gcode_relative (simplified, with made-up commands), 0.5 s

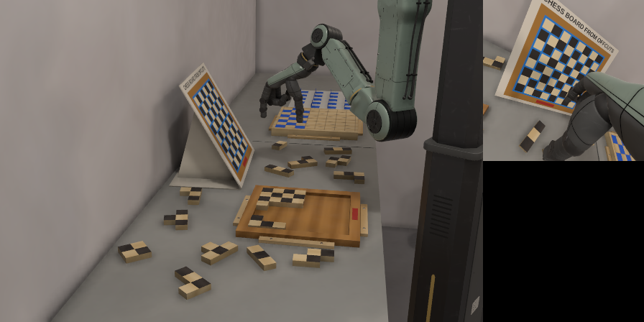R 470 -84 185, 0 0 -100, 97 22 0, 66, tips 20 -3 149, 20 113 150, 8 52 90, -13 49 79. Base. Camera -549 1293 660, 61 -72 -34, -76 -65 0

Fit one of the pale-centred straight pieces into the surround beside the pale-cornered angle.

G91 G1 X1.4 Y1.0 Z-36.9 A0.3 B-1.1 C36.2 S37.3
M100 (thumb) 0.4 16.4 -11.6
M100 (index) 1.1 -17.9 -15.5
